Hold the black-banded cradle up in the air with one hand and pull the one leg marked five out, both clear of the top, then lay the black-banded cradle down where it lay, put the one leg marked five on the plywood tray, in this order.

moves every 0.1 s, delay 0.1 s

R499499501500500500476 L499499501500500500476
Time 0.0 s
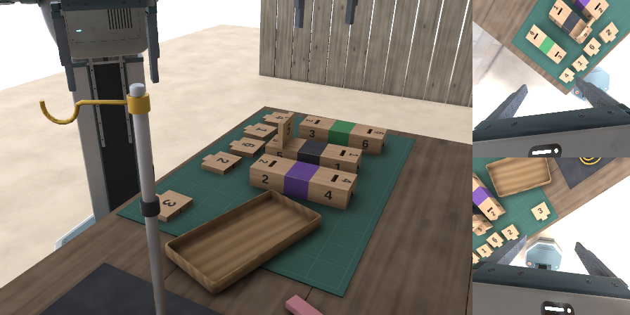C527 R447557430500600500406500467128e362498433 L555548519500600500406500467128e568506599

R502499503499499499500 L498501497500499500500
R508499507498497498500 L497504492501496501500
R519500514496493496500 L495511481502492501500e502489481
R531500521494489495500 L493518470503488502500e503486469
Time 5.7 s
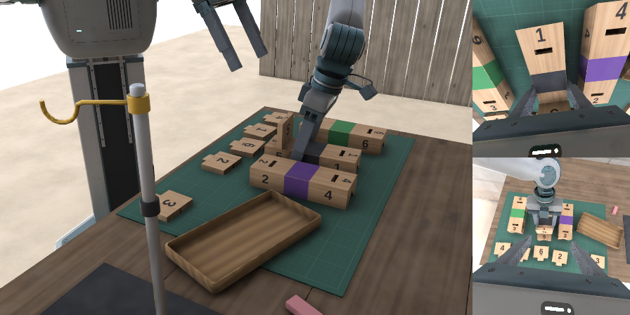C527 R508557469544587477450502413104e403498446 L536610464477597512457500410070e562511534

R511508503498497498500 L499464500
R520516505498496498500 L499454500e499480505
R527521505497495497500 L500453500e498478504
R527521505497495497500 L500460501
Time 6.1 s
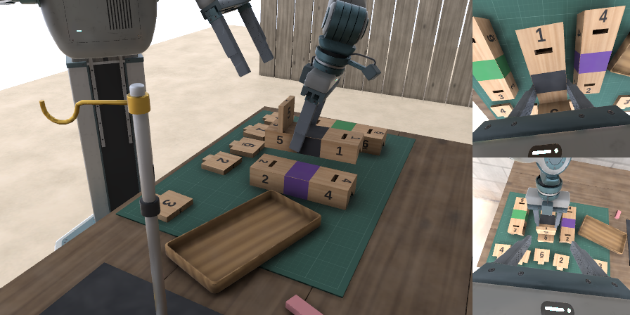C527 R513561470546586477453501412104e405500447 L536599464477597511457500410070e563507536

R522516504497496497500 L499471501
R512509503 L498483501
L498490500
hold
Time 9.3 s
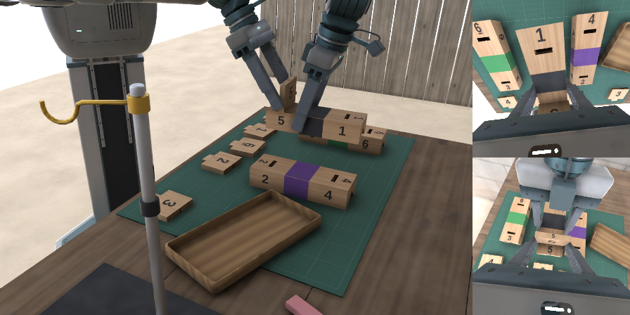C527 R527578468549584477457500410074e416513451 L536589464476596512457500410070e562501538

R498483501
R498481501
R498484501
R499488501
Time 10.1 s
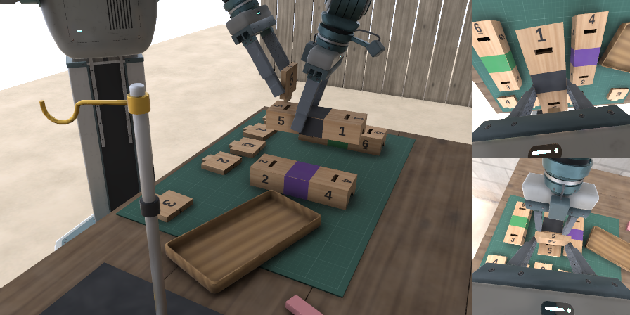C527 R527571468549584477457500410074e415509452 L536590464476596511457500410070e562501538

hold
R491497504 L499503501
R483495507 L499510501
R471492511500501499500 L499521501
R463492511502502499500 L499530501
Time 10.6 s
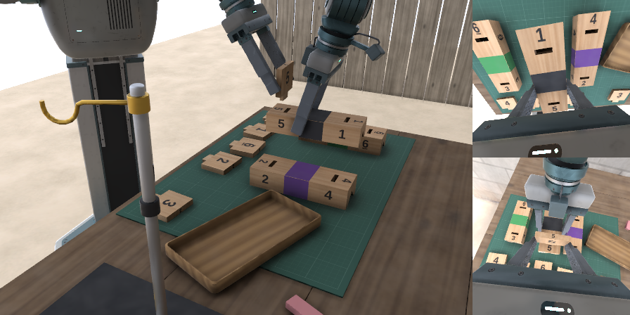C527 R524570469549584477457500410074e414508451 L536592464476596512457500410070e562502538

R464495503505505499500 L499536501
R470501490508509498500 L499536500e498516489
R480508476511513497500 L499531500
R488513465513516495500 L499523500
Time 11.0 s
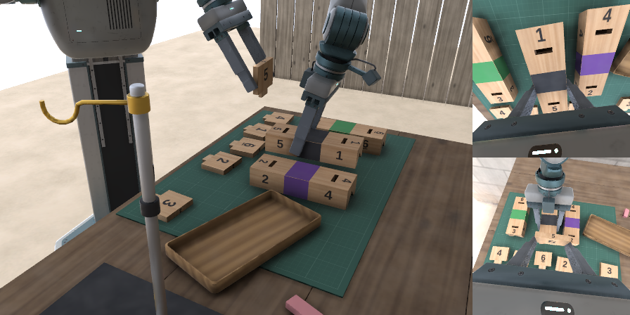C527 R513570469549584478451506413074e405507445 L536605464476596512457500410070e563508536

R493515459514517494500 L499514501
R495515457515518494500 L499507501
R495515457515518494500
R495515457514518494500
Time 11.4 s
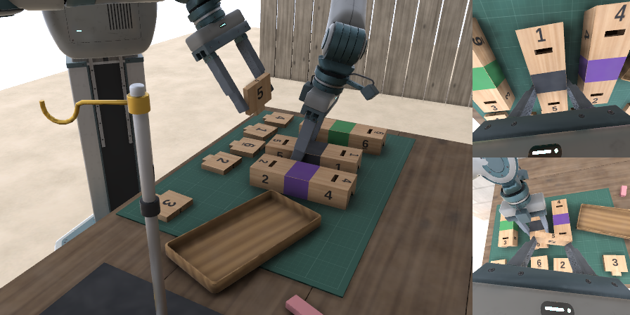C527 R511575455551584483435524428074e397516440 L536611464476596511457500410070e562511534

R495515456514518494500 L499498501500500499500
R496515456514518494500
R496515456514518494500
R496515456514518494500
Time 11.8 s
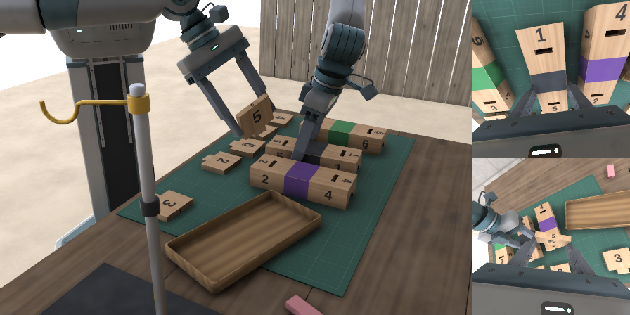C527 R510581440553584486424540449074e390525437 L536611464477597511457500410070e562511534

R495515457514518494500
R496515457514518494500
R495515456514518494500
R496514458515518494500
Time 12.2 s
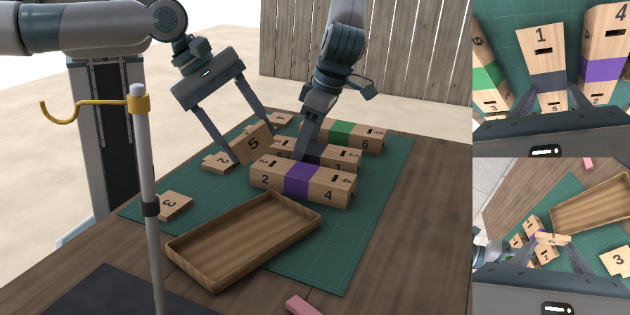C527 R508587424556582489419552474074e386532436 L536611464477597512457500410070e562511534

R496513463514518494500
R497510469514518493500
R497508478514518494500
R498504484514518494500
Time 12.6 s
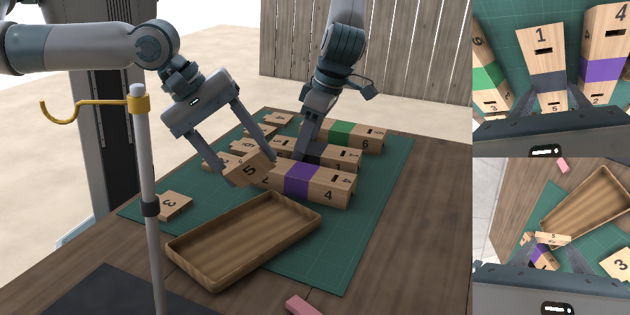C527 R508591412560580491420560502074e384539436 L536611464477597512457500410070e562511534

R498503490514518494500
R499502492514518494500
R499502493515518494500
R499502493515518494500
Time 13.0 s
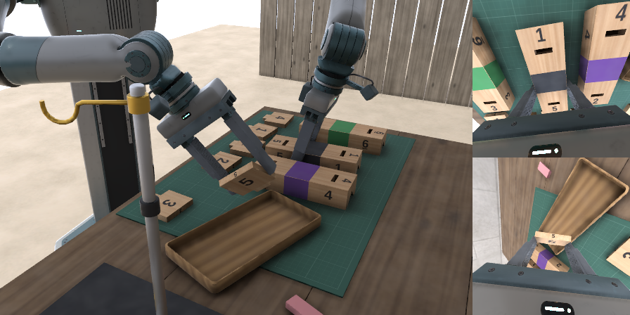C527 R508593407563577491428563529074e382543436 L536611464477597512457500410070e562511534

R498502494515518494500
R499501493514518494500
R499501493514517494500
R499502493514517494500
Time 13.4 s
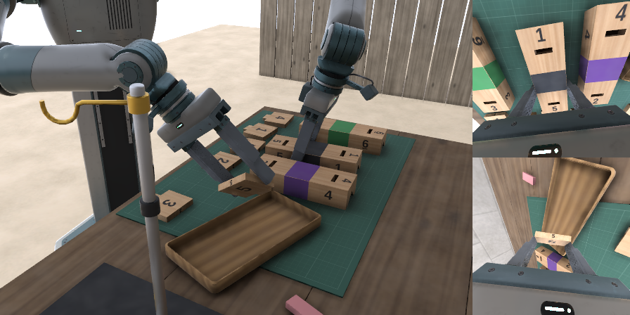C527 R508594405567574491442560555074e381547437 L536611464477597512457500410070e562511534

R498502493514518494500
R498501493515518494500
R498502493515518494500
R499502493515518494500
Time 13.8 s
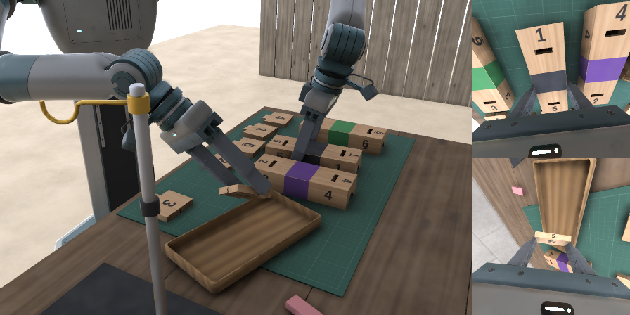C527 R508595402570571489460551576074e380550437 L536611464477597512457500410070e562511534

R499502493514518494500
R499502493514518494500
R498502493514518494500
R498502492514518494500
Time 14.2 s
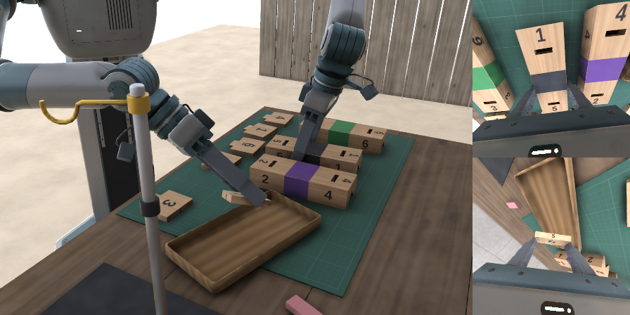C527 R508597399572568486481539590074e379554438 L536611464477597512457500410070e562511534

R498501492515518494500
R498502492515517494500
R498502493515517494500
R498502493514518494500
